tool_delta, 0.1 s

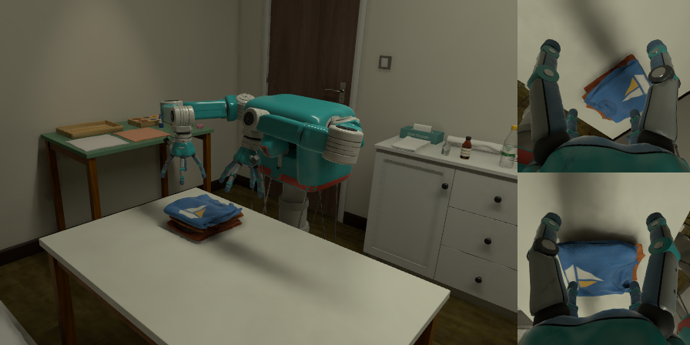R -253 506 1394, -1 100 -1, 99 1 10, 126, tips 0 -72 123, 72 0 123, 0 72 123, -72 0 123. L -42 470 1205, -21 97 -13, -50 -22 -84, 126, tips 0 73 123, 73 0 123, 0 -73 123, -73 0 123. Base. Camera 655, 1 33 94, 100 -3 0

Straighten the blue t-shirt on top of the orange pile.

R500500500t500499501i500500500m500500500r500500500 L493496506504504486500t500500499i500500500m500500500r500500500
